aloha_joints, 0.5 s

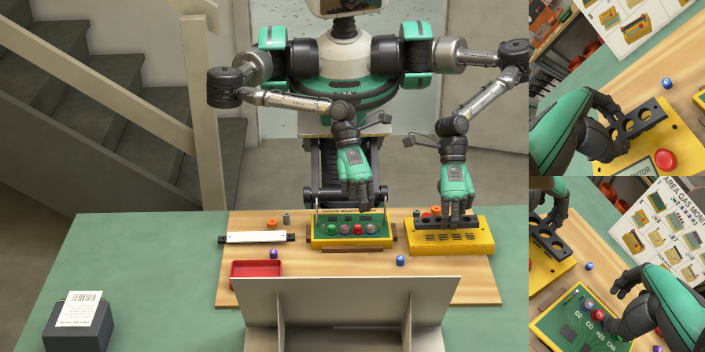R joints 108 24 -95 95 67 -68 63, 563 26 132, 0 1 -100, 97 24 0, 34, tips 15 22 124, 24 71 125, 7 71 125, -10 40 66, -21 39 60. L joints 118 55 -115 103 69 -56 57, 590 226 95, 0 0 -100, -100 -1 0, 29, tips 15 -24 125, 24 -68 125, 6 -68 125, -10 -43 56, -22 -42 51. Torso joints 232. Base. Camera 2077 -63 1151, -85 -8 -53, -6 100 -6
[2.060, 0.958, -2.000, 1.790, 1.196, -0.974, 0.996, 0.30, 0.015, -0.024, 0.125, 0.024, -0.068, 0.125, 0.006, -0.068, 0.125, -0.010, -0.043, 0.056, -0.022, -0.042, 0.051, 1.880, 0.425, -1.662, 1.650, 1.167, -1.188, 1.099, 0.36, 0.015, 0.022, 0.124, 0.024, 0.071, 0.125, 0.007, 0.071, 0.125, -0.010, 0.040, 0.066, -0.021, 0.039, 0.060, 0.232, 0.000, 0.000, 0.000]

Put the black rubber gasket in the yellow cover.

[1.999, 0.968, -2.027, 1.771, 1.127, -0.913, 1.023, 0.15, 0.016, -0.038, 0.121, 0.023, -0.061, 0.123, 0.006, -0.060, 0.122, -0.010, -0.043, 0.056, -0.022, -0.042, 0.051, 1.799, 0.355, -1.704, 1.601, 1.073, -1.124, 1.148, 0.36, 0.015, 0.022, 0.125, 0.024, 0.072, 0.125, 0.007, 0.071, 0.125, -0.010, 0.040, 0.067, -0.021, 0.040, 0.060, 0.233, 0.000, 0.000, 0.000]
